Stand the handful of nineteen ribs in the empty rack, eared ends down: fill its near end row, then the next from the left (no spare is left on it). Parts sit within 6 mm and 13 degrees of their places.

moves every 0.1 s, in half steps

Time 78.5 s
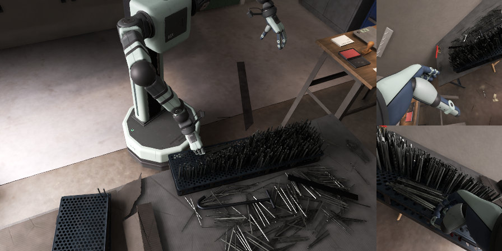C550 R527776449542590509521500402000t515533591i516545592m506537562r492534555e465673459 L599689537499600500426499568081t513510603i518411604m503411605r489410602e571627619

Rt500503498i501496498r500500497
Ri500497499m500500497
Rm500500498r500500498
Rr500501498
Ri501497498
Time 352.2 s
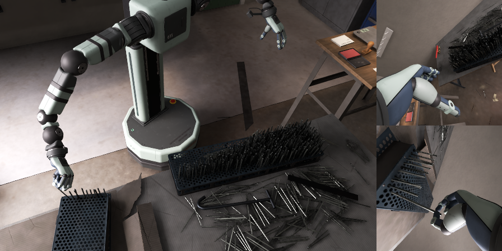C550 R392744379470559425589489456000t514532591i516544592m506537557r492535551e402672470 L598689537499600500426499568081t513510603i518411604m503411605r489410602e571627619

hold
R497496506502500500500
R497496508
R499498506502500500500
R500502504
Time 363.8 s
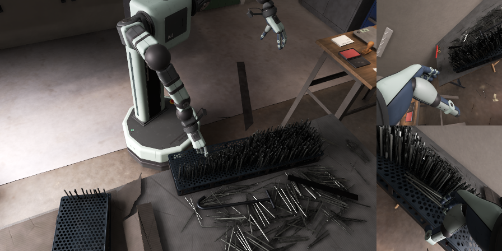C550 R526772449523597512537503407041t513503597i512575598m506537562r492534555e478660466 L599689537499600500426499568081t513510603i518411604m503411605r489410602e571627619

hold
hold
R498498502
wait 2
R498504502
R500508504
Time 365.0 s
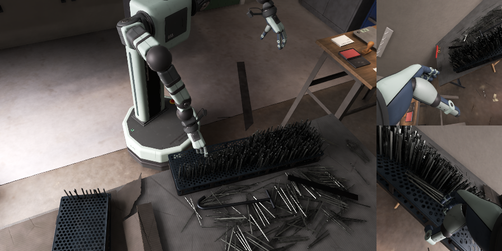C550 R526774450523597512535503406041t513503597i513576598m506537562r492534555e479662467 L599689537499600500426499568081t513510603i518411604m503411605r489410602e571627619

R499502508502504500500i500500501
R499502510500506500500i500499501
R497502512500508500500
R499502512502510500500
R499502514502510500500
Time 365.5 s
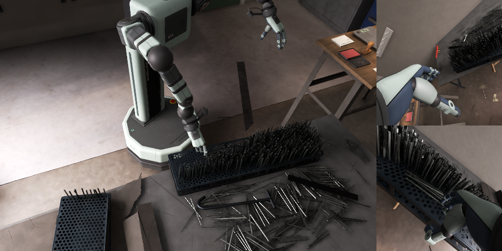C550 R527774451524596510529503404042t513503597i513577598m506537562r492534555e481662467 L599689537499600500426499568081t513510603i518411604m503411605r489410602e571627619

R499502514500510500500e506512501
R497502514500510502500i500498500e504510500
R497502512502510500500e512508505
R499502512502510500500e513504507
R499500512500510500500e512508505
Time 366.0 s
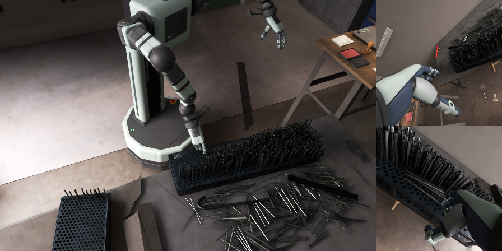C550 R527774454525596508521503402041t513503597i513576598m506537562r492534555e483663468 L599689537499600500426499568081t513510603i518411604m503411605r489410602e571627619

R499498512500510502500t500502498i500497498
R497492506t500505495i500498499
R496486500t501509494i500501500
R491484493500502496500t501511495i500502501
R487490489501504494500t501511497
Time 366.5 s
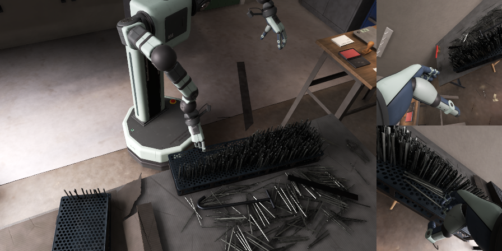C550 R526772455526596507516503401033t513511592i513575598m506537562r492534555e483662468 L599689537499600500426499568081t513510603i518411604m503411605r489410602e571627619

R487496487501504492500t501510499
R489500485499504492500t501510500
R489502487499504490500t501508500
R489502487499504490500
R489502487499504492500
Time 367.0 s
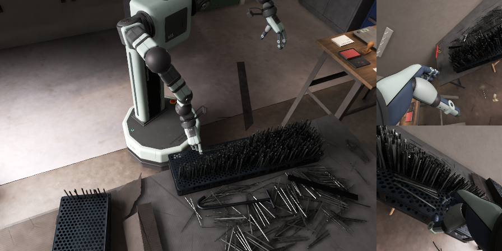C550 R523772451533594506512502401020t514524591i513575598m506537562r492534555e478663466 L599689537499600500426499568081t513510603i518411604m503411605r489410602e571627619

R489504487499504492500
R489504487499504490500
R489504487501504490500t500497500i500499499
R489502489501504492500t499494499i500492499m500500499
R491502491499502494500t499491500i500499499m500500501
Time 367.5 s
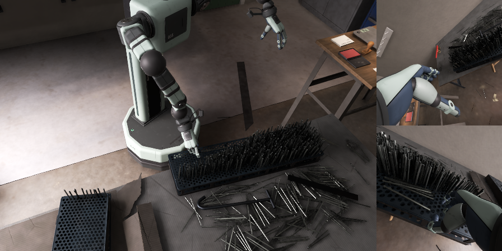C550 R521773448540591504509501400020t514523591i513573597m506537562r492534555e474665463 L599689537499600500426499568081t513510603i518411604m503411605r489410602e571627619

R494500495498502496500t500497500i500497495
Rt500503500i500496494m500500501
R500498500t501508500i501492495
Ri501490498
Ri501490500
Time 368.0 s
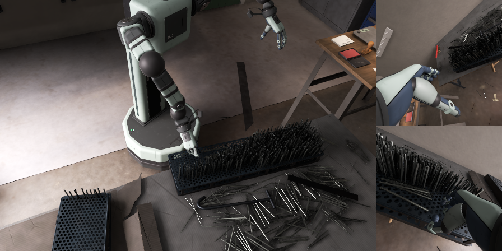C550 R521773447542591503508500400014t514524590i513564591m506537563r492534555e473665463 L599689537499600500426499568081t513510603i518411604m503411605r489410602e571627619

Ri501489500
Rt499493500i500496500
Rt500502497i502491496m500500498r500500499
Rt499496500i500499500m499500500r500500501
Rt500501501i500497501
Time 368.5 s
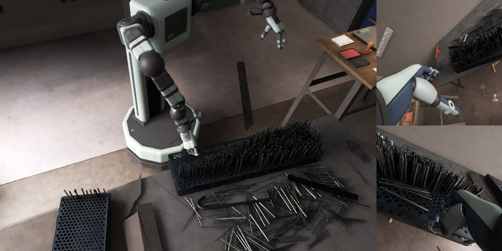C550 R521773447542591503508500400007t514525589i515552589m505537562r492534555e473665463 L599689537499600500426499568081t513510603i518411604m503411605r489410602e571627619

Rt500501501m500500501r500500501
Rt501503501
Rt501504498i501495498m500500499r500500499
R508502503500498500500t500499500i500499500m500499500
R522504504500494500500t500499500i500499500m499500500r500501500
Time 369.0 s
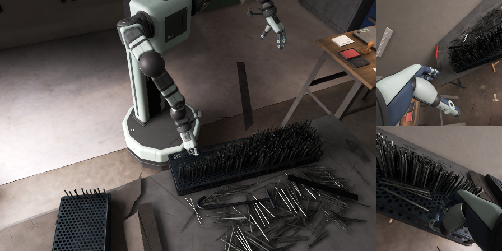C550 R521773447542591503508500400004t515527590i515550591m505536562r492534555e473665463 L599689537499600500426499568081t513510603i518411604m503411605r489410602e571627619

R530508505500492500500t500503499i500497499m500500499r500500499
R531508507500494500500t500501500i500501500m500501500r500500501
R522510506500496500500
R512508503m500500501
R504506500
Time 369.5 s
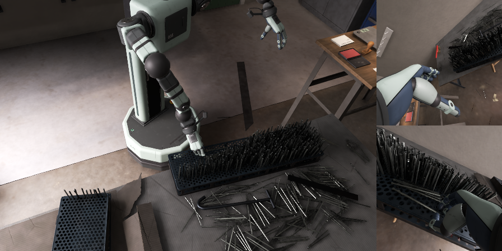C550 R528776448542591505513500401005t515527590i515552591m505537562r492534556e478668465 L599689537499600500426499568081t513510603i518411604m503411605r489410602e571627619

hold
hold
Rt500501500
Rt500504500i500496500
Rt500505500i500495500
hold
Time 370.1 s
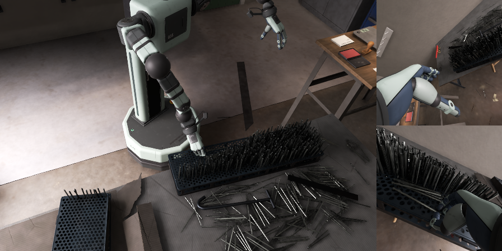C550 R528776448542591505513500401000t515530590i515548592m505536562r492534556e478668465 L599689537499600500426499568081t513510603i518411604m503411605r489410602e571627619

Rt500503500i501495500
Rt500502500i501495500
Rt500502501i501495500
Rt500503500
Rt500501499i500498499r500500499
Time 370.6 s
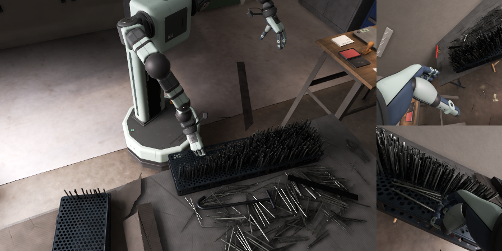C550 R528776448542591505513500401000t515532591i516544593m505536562r492534556e478668465 L599689537499600500426499568081t513510603i518411604m503411605r489410602e571627619

Rt500502497i500497497m500500498r500500497
Rm500500497
Rt501504498i501496498
Rm500500497r500500498
hold
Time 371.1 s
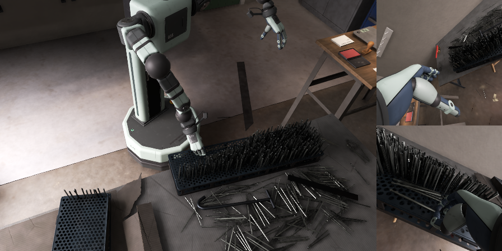C550 R528776448542591505513500401000t515531590i516544592m505536559r492534552e478668465 L599689537499600500426499568081t513510603i518411604m503411605r489410602e571627619

hold
R500492502499500506500m500500498r500501498
R502482500497498514500
R506472499492494521500
R508468497487492527500
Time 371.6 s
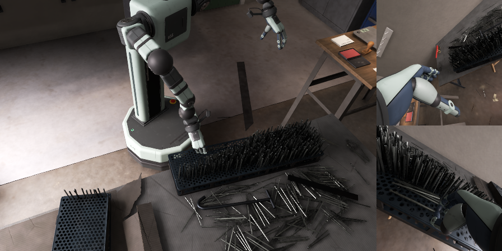C550 R529772447531595503516498401000t515532590i517544592m505537556r492535550e480665466 L599689537499600500426499568081t513510603i518411604m503411605r489410602e571627619

R509468493483486528500
R511468489479482526500
R511468487479480526500
R515468489479480526500
R517470492479480526500
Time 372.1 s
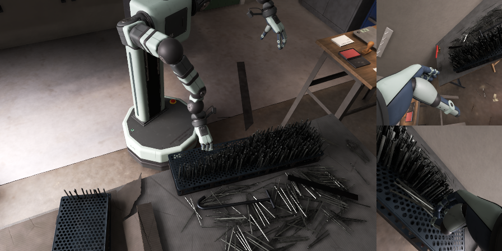C550 R531765444508599489533487407000t515532590i517544592m505536556r492535550e489659474 L599689537499600500426499568081t513510603i518411604m503411605r489410602e571627619

R519472494479480526500
R519472494479480526500
R520472496479480526500
R522472498479480526500
R524474502479478526500
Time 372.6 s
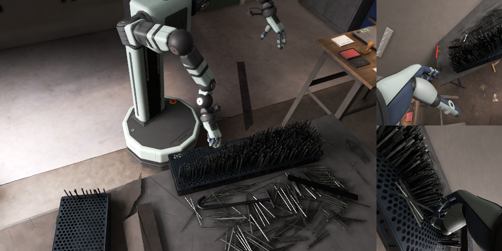C550 R537757443488595471553481418000t515532590i517544592m505536556r492535550e498656483 L599689537499600500426499568081t513510603i518411604m503411605r489410602e571627619

R524476502480478524500
R524478504480480524500
R526478505479480526500
R525478509479480526500
R518468506479480526500
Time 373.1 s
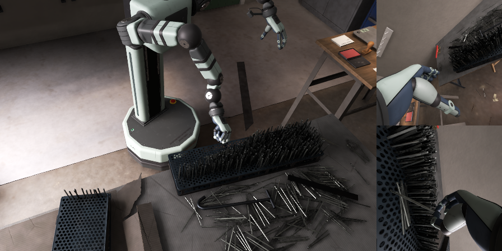C550 R543751444475583451572482433000t515532590i517544592m505536556r492535550e506656494 L599689537499600500426499568081t513510603i518411604m503411605r489410602e571627619

R504454502482480524500
R480430494484482521500
R457414490486486517500e471428507
R439412482488490515500
R426422475491490513500
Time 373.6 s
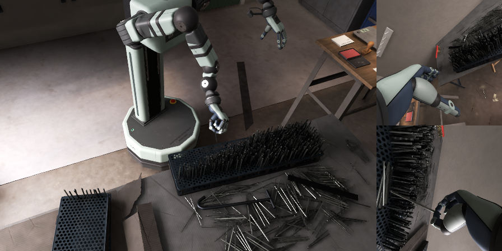C550 R535732441469571437583488446000t515532590i517544592m505536556r492535550e502642498 L599689537499600500426499568081t513510603i518411604m503411605r489410602e571627619

R415444466493492509500
R403466460495496506500
R398484456498498504500
R396494456
R396498454
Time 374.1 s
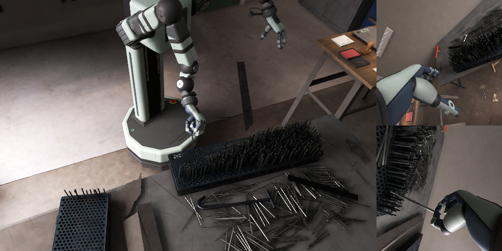C550 R510725430468567433585490449000t515532590i517544592m505536556r492535550e487630492 L599689537499600500426499568081t513510603i518411604m503411605r489410602e571627619

R396498456500498502500
R396498456
R398496456
R398496456498498500500
R398496454
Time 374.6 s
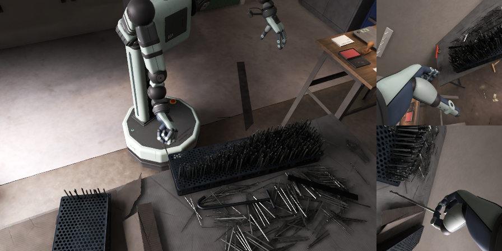C550 R483725417468566432586490450000t515532590i517544592m505536556r492535550e465626480 L599689537499600500426499568081t513510603i518411604m503411605r489410602e571627619

R398498454498498502500
R400498454
R402496454
R400496456498496502500
R400496456
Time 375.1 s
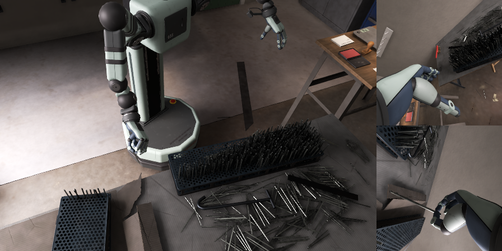C550 R456724405468564430587491452000t515532590i517544592m505536556r492535550e443628475 L599689537499600500426499568081t513510603i518411604m503411605r489410602e571627619

R398496454
R400496454498498500500
R400496454498498502500e443530488
R398498456
R398496456498500502500
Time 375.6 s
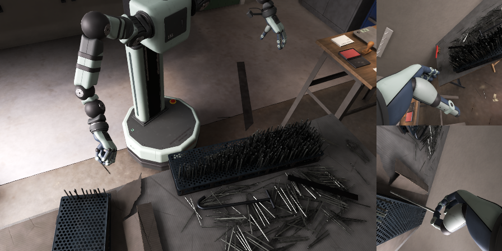C550 R429724393468563430588492453000t515532590i517544592m505536556r492535550e429635472 L598689537499600500426499568081t513510603i518411604m503411605r489410602e571627619

R398496456
R398496454498498502500
R398496454498498502500
R400496456
R409496461498500502500
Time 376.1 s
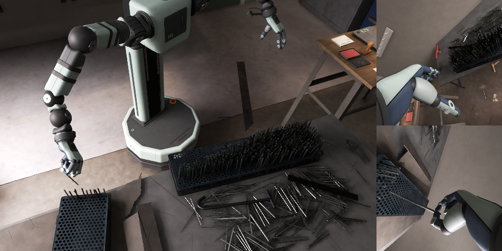C550 R403723381468562429589493454000t515532590i517544592m505536556r492535550e416647469 L598689537499600500426499568081t513510603i518411604m503411605r489410602e571627619

R425496469
R448496479496500502500
R469496489
R484496494
R490496497
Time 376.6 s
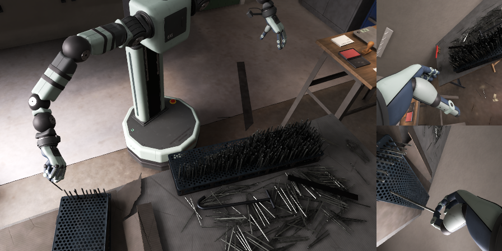C550 R392723376468561427589493455000t515532590i517544592m505536556r492535550e409656469 L598689537499600500426499568081t513510603i518411604m503411605r489410602e571627619

hold
hold
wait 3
R502496504
hold
hold
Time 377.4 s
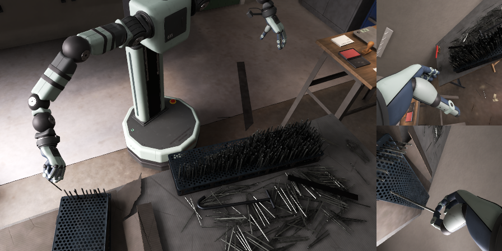C550 R392722376468561427589493455000t515532590i517544592m505536556r492535550e408657469 L598689537499600500426499568081t513510603i518411604m503411605r489410602e571627619

hold
R498506504
R494514503
R488526503498500498500
R488532503
R487538505496500498500
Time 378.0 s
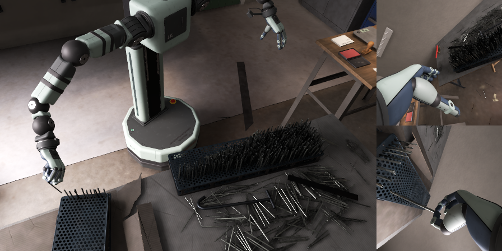C550 R390728376468561427589492455000t515532590i517544592m505536556r492535550e406662470 L598689537499600500426499568081t513510603i518411604m503411605r489410602e571627619

R489538505
R491534507496500498500
R495528508
R499528510
R501526510
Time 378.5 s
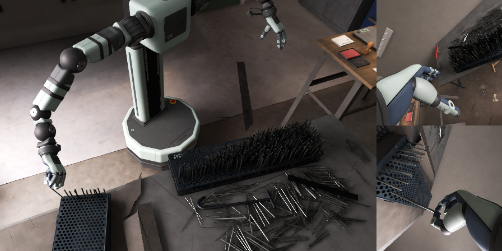C550 R388737377469559426589490455000t515532590i517544592m505536556r492535550e402670471 L598689537499600500426499568081t513510603i518411604m503411605r489410602e571627619

R503526512
R505522513
R503518510
R503510506
R502504504
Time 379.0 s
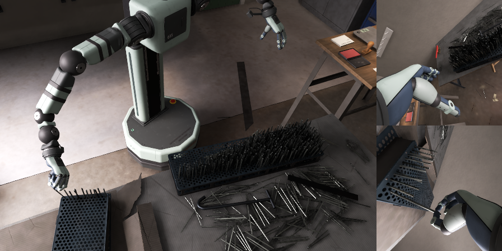C550 R389743379469559426589490455000t515532590i517544592m505536556r492535550e401673471 L598689537499600500426499568081t513510603i518411604m503411605r489410602e571627619

hold
R500498504
hold
hold
R497498506
R495500508
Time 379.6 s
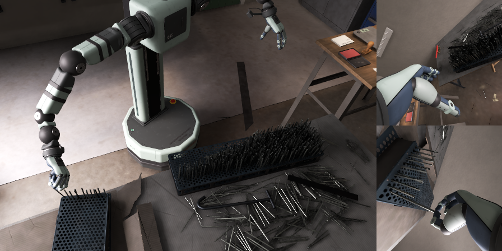C550 R389743380469559426589490455000t515532590i517544592m505536556r492535550e401674471 L598689537499600500426499568081t513510603i518411604m503411605r489410602e571627619

R495502506502500500500
R498504504
R500506502
R500510504
R500508502
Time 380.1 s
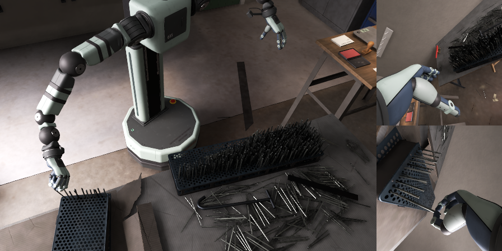C550 R388746380469560426589490455000t515532590i517544592m505536556r492535550e400675472 L598689537499600500426499568081t513510603i518411604m503411605r489410602e571627619

R502504502
R502502502
hold
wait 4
R502498504
R501498506498500502500
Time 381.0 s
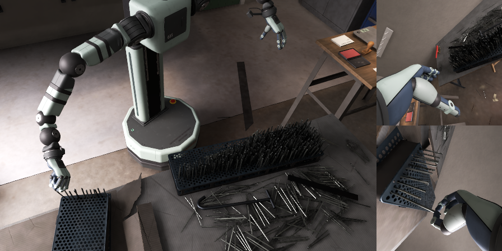C550 R389747380469560426589490455000t515532590i517544592m505536556r492535550e399676472 L598689537499600500426499568081t513510603i518411604m503411605r489410602e571627619

hold
R502496504498500502500
R504498504498500502500
hold
R501498506498500502500
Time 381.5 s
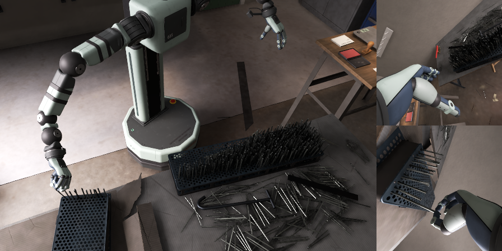C550 R389747380468558425589491455000t515532590i517544592m505536556r492535550e400675472 L598689537499600500426499568081t513510603i518411604m503411605r489410602e571627619

R501498506
R502502504500500502500
R502508504
R500512504
R500510504
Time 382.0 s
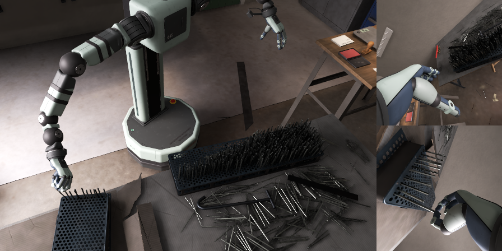C550 R389749381467558425589492455000t515532590i517544592m505536556r492535550e399676472 L598689537499600500426499568081t513510603i518411604m503411605r489410602e571627619

R500508504
R502504504
hold
hold
hold
R499502506496500502500
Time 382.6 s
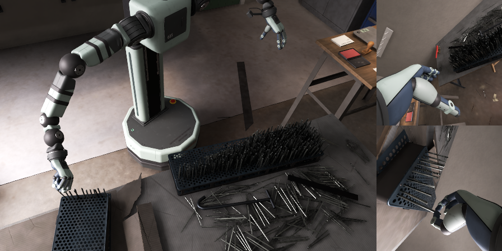C550 R389750381467558425589492455000t515532590i517544592m505536556r492535550e399678473 L598689537499600500426499568081t513510603i518411604m503411605r489410602e571627619

R501506510492500501500
R501510512490500501500
R501510510490500501500
R501510510490500501500
R503508510490500501500
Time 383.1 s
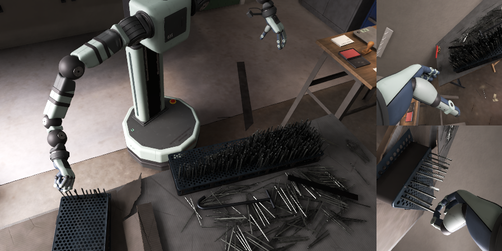C550 R389753383466551421589490455000t515532590i517544592m505536556r492535550e397682475 L598689537499600500426499568081t513510603i518411604m503411605r489410602e571627619

R503508510492500501500
R501506508494500501500t501503499i500497498
R501504506496500502500t500501499i500499499
Rt500499500i500501500
hold
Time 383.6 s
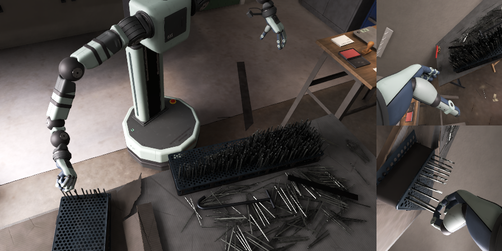C550 R390755384465547419589489456000t515531590i516544592m505536556r492535550e395685476 L598689537499600500426499568081t513510603i518411604m503411605r489410602e571627619

Rt500498500i500502500
Rt500496500i499505500m500500502r500500502
Rt500493500i499508499m500500504r500499503
Ri499508500m500500505r500499504
Rt500497500i499505500r500499503
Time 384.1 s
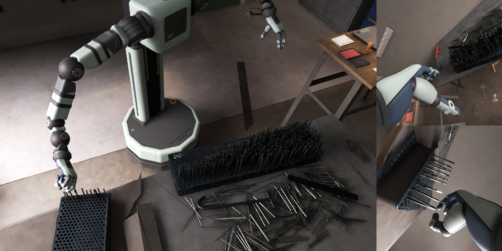C550 R390755384466547419589489456006t515525590i516552592m505536560r492534553e395685476 L598689537499600500426499568081t513510603i518411604m503411605r489410602e571627619

Rm500500502r500500502
Rm500500501
Rm500500501r500500501
hold
R500494504
R500490504
R500484502
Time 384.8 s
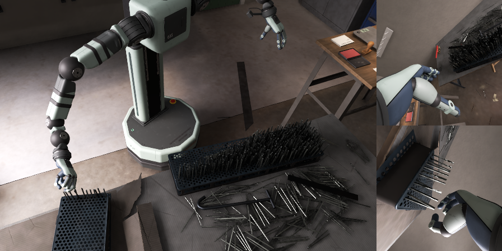C550 R390754384466547419589489456008t515525590i515554592m505536562r492534555e396684476 L598689537499600500426499568081t513510603i518411604m503411605r489410602e571627619

R498480502
R500484502
hold
hold
R498498504
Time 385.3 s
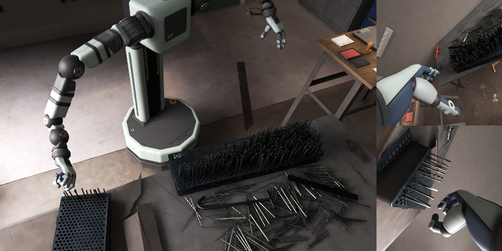C550 R390752384466547419589489456008t515525590i515554592m505536562r492534555e397681475 L598689537499600500426499568081t513510603i518411604m503411605r489410602e571627619

hold
hold
R503480508t500498500i500502500
R509464515t499495500i499505499
R528450527504502496500t499492500i499508499
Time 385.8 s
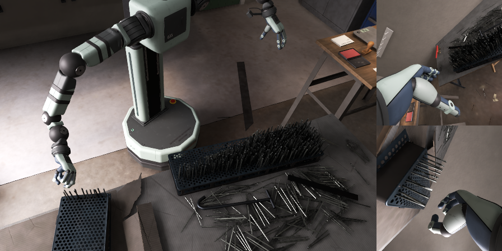C550 R391747386466547419589489456012t514522590i515557591m505536562r492534555e400676472 L598689537500600500426499568081t513510603i518411604m503411605r489410602e571627619

R546448539509506491500t499490500i499510499
R570460545513510487500t498489501i499511500
R590480547518512484500t499488504i499512504
R600494548520514480500t499489507i499511507
R600498548520514480500t500492506e544440500
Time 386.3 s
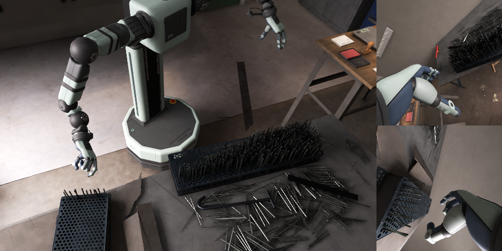C550 R412742397466563430582483445037t513506595i513574596m505536562r492534555e416655466 L599689537499600501426499568081t513510603i518411604m503411605r489410602e571627619

R602496548520512480500
R602496548522512480500
R600496548522512480500
R600496548520512480500
R600496548520512480500e533462511
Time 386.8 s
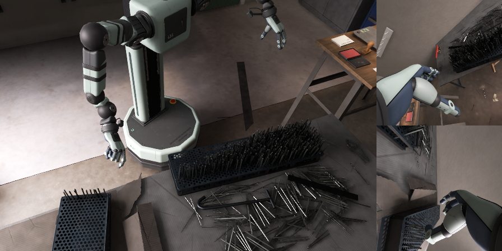C550 R439742410472580446572480433040t513503598i513575598m505536562r492534555e427642468 L599689537499600501426499568081t513510603i518411604m503411605r489410602e571627619

R598496548522514482500e533464513
R598496548522514482500
R598496548520512480500
R596498548520512480500
R596498546522514482500
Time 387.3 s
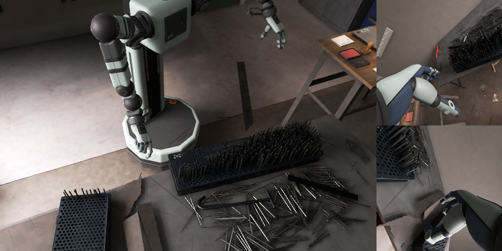C550 R465742422483592465560481422040t513503598i513575598m505536562r492534555e437635470 L598689537499600500426499568081t513510603i518411604m503411605r489410602e571627619

R596498546522514482500
R596498548520514480500e558494502
R594498545520514480500e556498503
R594498545520514480500e562500506
R596500546520514480500e565502508
